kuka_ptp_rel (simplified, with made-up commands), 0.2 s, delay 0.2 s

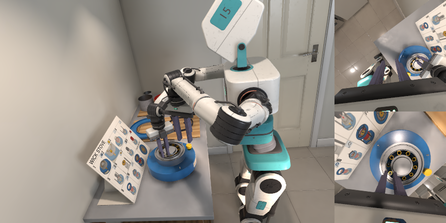R joints 97 -17 -107 52 -73 79 -58, 474 133 119, 0 0 -100, -82 -57 0, 20. L joints 138 64 -110 123 120 -99 -55, 330 270 307, -1 -1 -100, 92 -38 0, 37. Torso joints 397. Base. Camera 182 1012 829, 23 -86 -45, -97 -17 -18

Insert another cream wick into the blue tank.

R: PTP_REL {A1 3.79, A2 7.97, A3 -0.26, A4 11.70, A5 1.16, A6 -1.17, A7 2.84}
